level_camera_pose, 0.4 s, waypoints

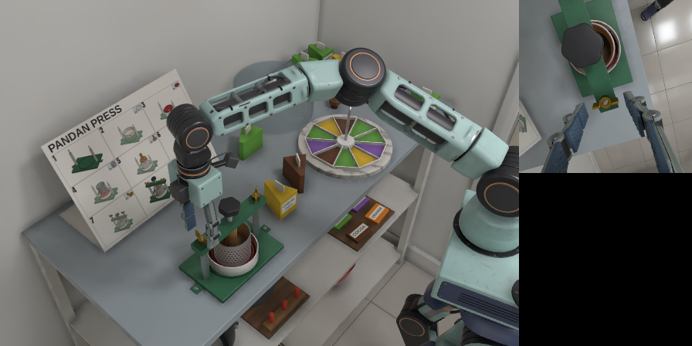R -125 908 771, 0 100 -1, 71 -1 -70, 60. Base. Camera 1941, 0 69 72, 100 0 0
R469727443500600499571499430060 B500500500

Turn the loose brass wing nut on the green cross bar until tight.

R469730443500600499572499431056
